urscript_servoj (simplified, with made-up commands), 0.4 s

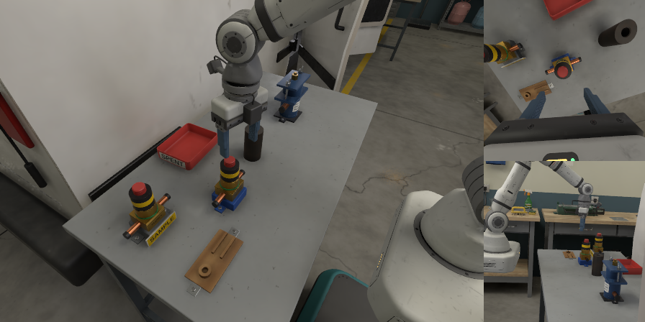R joints -17 19 106 0 55 28, 531 143 1018, -1 0 -100, -19 -98 1, 75. Torso joints 487. Base. Camera 272 515 1387, 41 -61 -68, -81 -58 3
servoj([-0.2959, 0.3394, 1.8418, -0.0019, 0.9684, 0.4907])
rq_move(80)
set_torso([0.487])
set_base([0.000, 0.000, 0.0000])

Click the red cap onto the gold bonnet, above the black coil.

servoj([-0.3143, 0.2894, 1.8752, -0.0007, 0.9887, 0.5090])
rq_move(70)
